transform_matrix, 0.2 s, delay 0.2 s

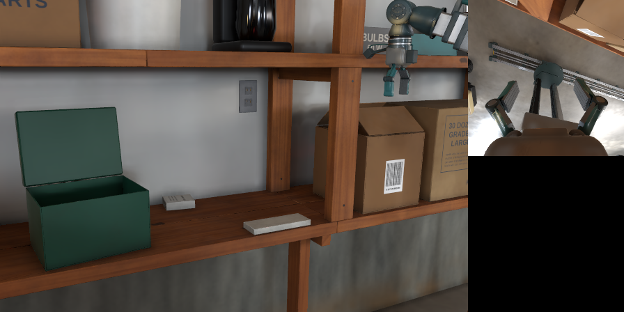R 456 221 402, 0 -1 -100, 39 -92 1, 96. Base. Camera -513 1194 485, 89 -42 -20, -43 -90 1
matrix: 0.919 0.393 -0.003 0.456 0.393 -0.919 -0.008 0.221 -0.006 0.006 -1.000 0.402; gripper: 0.096
base: 0.000 0.000 0.000

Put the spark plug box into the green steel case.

matrix: 0.891 0.454 0.001 0.452 0.454 -0.891 0.000 0.241 0.001 0.000 -1.000 0.378
